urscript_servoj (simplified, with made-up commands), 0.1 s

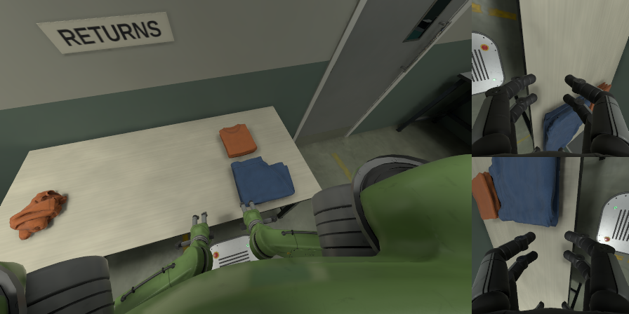R joints -72 -56 18 128 118 95 48, 250 -113 131, 57 0 -82, -82 1 -57, 45, tips 18 -31 147, 18 31 147, -18 30 147, -18 -30 147. L joints -74 -50 14 128 117 98 45, 252 90 127, 56 -1 -83, 83 0 56, 45, tips 19 30 147, 18 -31 147, -18 -30 147, -18 31 147. Torso joints 840. Base. Head -15 58. Camera 97 -20 873, 52 -14 -85, -26 -97 0
right: servoj([-1.2639, -0.9778, 0.3106, 2.2254, 2.0562, 1.6600, 0.8303])
right: rq_move(163)
right: set_thumb([0.018, -0.031, 0.147])
right: set_index([0.018, 0.031, 0.147])
right: set_middle([-0.018, 0.030, 0.147])
right: set_ring([-0.018, -0.030, 0.147])
left: servoj([-1.2845, -0.8743, 0.2445, 2.2330, 2.0455, 1.7106, 0.7885])
left: rq_move(164)
left: set_thumb([0.019, 0.030, 0.147])
left: set_index([0.018, -0.031, 0.147])
left: set_middle([-0.018, -0.030, 0.147])
left: set_ring([-0.018, 0.031, 0.147])
set_torso([0.840])
set_base([0.000, 0.000, 0.0000])
set_head([-0.2602, 1.0068])

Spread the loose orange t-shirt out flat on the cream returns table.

right: servoj([-1.2633, -0.9770, 0.3111, 2.2248, 2.0560, 1.6608, 0.8289])
right: set_thumb([0.019, -0.031, 0.147])
right: set_ring([-0.018, -0.031, 0.147])
left: servoj([-1.2827, -0.8748, 0.2440, 2.2334, 2.0469, 1.7084, 0.7884])
left: rq_move(163)
set_base([0.002, 0.053, 0.0007])
